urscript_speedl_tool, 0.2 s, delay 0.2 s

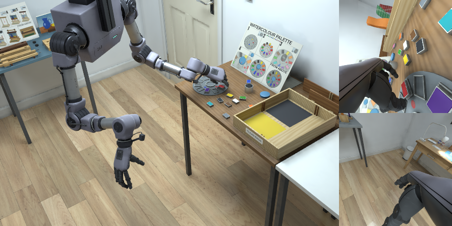R -241 1179 1119, 33 94 8, -48 24 -84, 96, tips 15 -12 123, 26 105 124, 5 106 125, -16 106 122, -40 102 103. L 205 1262 1884, 36 81 47, -87 11 48, 36, tips 15 -11 124, 24 -81 126, 5 -44 71, -11 -41 63, -27 -38 57. Base. Camera 1307, -5 61 79, 100 8 0

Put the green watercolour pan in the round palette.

speedl(in_tool([0.000, 0.000, 0.000, 0.00, 0.00, 0.00]), a=5) # right
rq_move(0) # right
set_thumb([0.000, 0.000, 0.000]) # right
set_index([0.000, 0.000, 0.000]) # right
set_middle([0.000, 0.000, 0.000]) # right
set_ring([0.000, 0.000, 0.000]) # right
set_little([0.000, 0.000, 0.000]) # right
speedl(in_tool([0.073, -0.195, -0.033, -0.22, 0.01, -0.32]), a=5) # left
rq_move(164) # left
set_thumb([0.000, 0.000, 0.000]) # left
set_index([0.000, 0.000, 0.000]) # left
set_middle([0.000, 0.000, 0.000]) # left
set_ring([0.000, 0.000, 0.000]) # left
set_little([0.002, 0.002, 0.007]) # left
set_base([0.000, 0.000, 0.00])
